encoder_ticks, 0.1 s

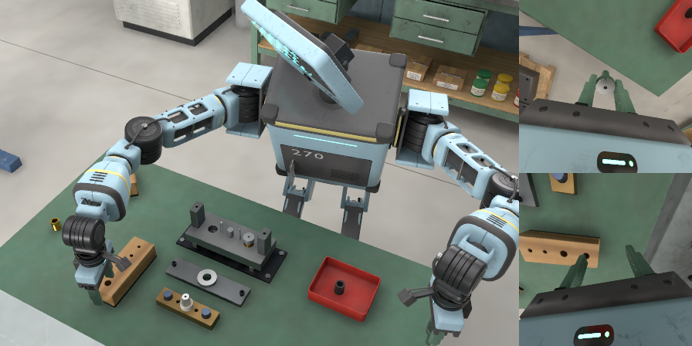R joints 126 40 -106 46 102 -87 -93, 645 -445 118, -1 0 -100, 99 14 -1, 70. L joints 130 38 -90 65 -84 102 -54, 620 316 225, 0 0 -100, -99 -14 0, 31. Torso joints 395. Base. Camera 1270 121 1212, -70 -19 -69, -27 96 0
3482,2502,843,2573,3209,1055,992,70,3532,2476,1029,2787,1090,3206,1432,31,395,0,0,2048

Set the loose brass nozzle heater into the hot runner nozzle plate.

3474,2488,847,2530,3207,1051,963,70,3533,2476,1029,2788,1091,3207,1432,26,395,0,0,2048
